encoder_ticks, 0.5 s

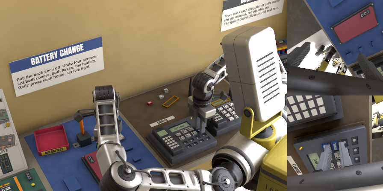R joints 116 40 -109 127 -74 77 13, 325 -120 48, 0 0 -100, -94 35 0, 19. L joints 132 56 -110 100 -65 101 -111, 410 280 187, 0 0 -100, 45 -89 0, 110. Torso joints 222. Base. Camera -405 1052 1235, 52 -61 -60, -77 -64 -1
3371,2499,811,3493,1203,2926,2193,19,3547,2683,798,3187,1309,3197,791,110,222,0,0,2048

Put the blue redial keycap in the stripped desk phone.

3385,2503,826,3489,1226,2943,2181,0,3547,2683,798,3187,1309,3197,790,110,222,0,0,2048
